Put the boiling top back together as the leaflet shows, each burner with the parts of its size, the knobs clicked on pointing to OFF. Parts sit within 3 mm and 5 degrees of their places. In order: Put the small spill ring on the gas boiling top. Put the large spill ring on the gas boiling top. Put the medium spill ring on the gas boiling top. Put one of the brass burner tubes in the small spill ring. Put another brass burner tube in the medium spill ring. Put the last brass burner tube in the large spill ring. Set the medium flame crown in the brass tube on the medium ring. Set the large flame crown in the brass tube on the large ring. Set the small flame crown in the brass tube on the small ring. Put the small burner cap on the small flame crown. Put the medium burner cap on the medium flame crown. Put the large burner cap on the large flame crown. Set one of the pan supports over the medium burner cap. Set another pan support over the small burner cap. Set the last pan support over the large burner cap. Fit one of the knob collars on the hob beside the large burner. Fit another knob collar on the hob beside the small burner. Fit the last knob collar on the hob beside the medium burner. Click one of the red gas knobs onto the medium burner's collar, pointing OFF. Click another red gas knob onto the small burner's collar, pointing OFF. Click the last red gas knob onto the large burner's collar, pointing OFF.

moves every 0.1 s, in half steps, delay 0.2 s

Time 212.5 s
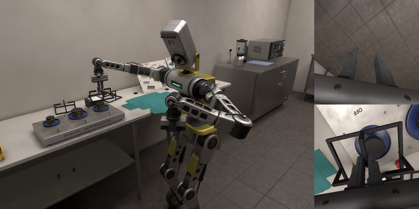C522 R397628631501600500413501452008e457595663 L517641469500600500598500482030e583609448

R500506490502484500500
R500508494500492502500
R502504498500496502500
hold
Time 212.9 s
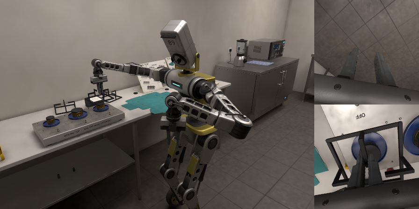C522 R397630627500600500422501437008e456596662 L517641469500600500598500482030e583609448

hold
R502522498504500502500
R504548498506500504500
R502560500
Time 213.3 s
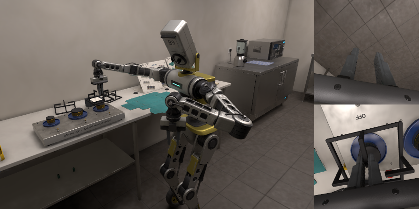C522 R397631627500600500423500436008e456596663 L517641469500600500598500482030e583609448

R500558500
R502546500
R502530500
R500518500
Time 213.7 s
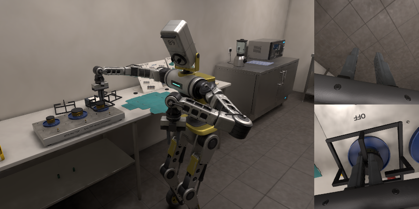C522 R397645627499600502423500436008e458600665 L517641469500600500598500482030e583609448

R500514500
R500508500
hold
R500496500502500500500
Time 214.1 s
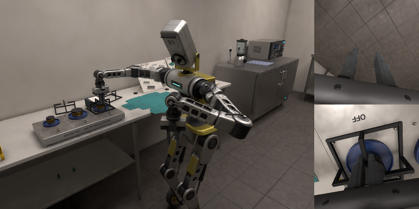C522 R397650627498600502423500436008e458601665 L517641469500600500598500482030e583609448

hold
hold
R502500500500500500511
hold
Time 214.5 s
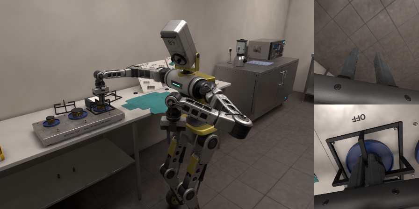C522 R397650627499600503423501436008e458601665 L517641469500600500598500482030e583609448

hold
hold
R500498502
R502480504
R510464510
